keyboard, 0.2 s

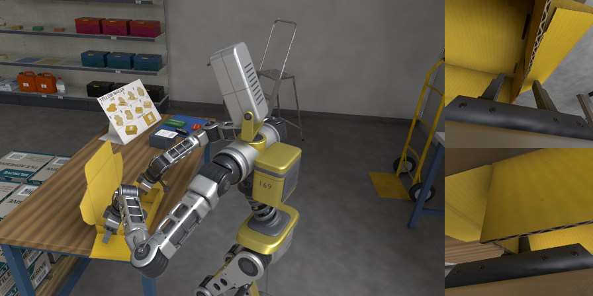R -353 890 1183, -56 82 5, -9 0 -100, 2. L -396 872 928, -42 91 4, -9 0 -100, 59. Base. Camera 1723, 1 48 88, 100 -3 0

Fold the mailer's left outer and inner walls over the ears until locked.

R> x2 L> d1 f12 w5
